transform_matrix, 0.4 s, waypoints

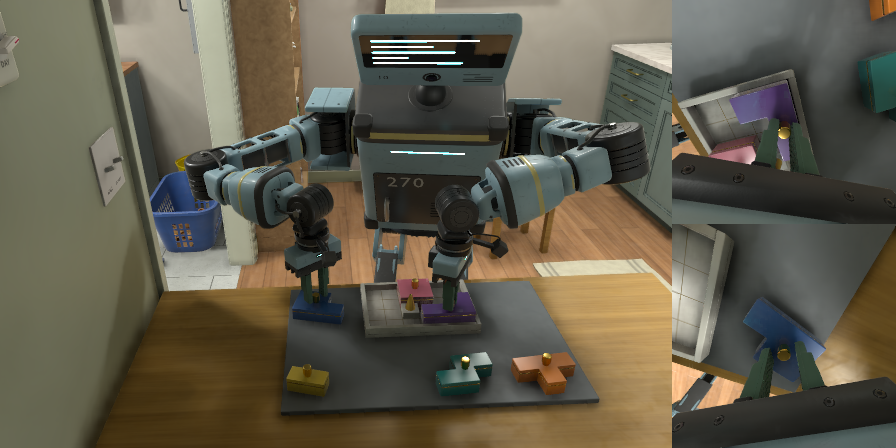R 464 -220 63, 0 0 -100, 73 -69 0, 28. L 474 58 74, 0 1 -100, 95 -31 0, 14. Base. Camera 1399 -6 737, -87 -15 -47, -16 99 -3
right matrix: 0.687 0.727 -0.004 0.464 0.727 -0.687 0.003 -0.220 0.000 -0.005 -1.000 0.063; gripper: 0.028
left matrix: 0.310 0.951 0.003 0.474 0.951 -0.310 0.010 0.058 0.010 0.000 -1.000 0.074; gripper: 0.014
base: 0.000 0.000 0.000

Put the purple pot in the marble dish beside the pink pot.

right matrix: 0.687 0.727 -0.003 0.464 0.727 -0.687 0.004 -0.220 0.001 -0.005 -1.000 0.058
left matrix: 0.310 0.951 0.010 0.475 0.950 -0.311 0.012 0.059 0.014 0.006 -1.000 0.066; gripper: 0.000
base: -0.001 0.000 0.000
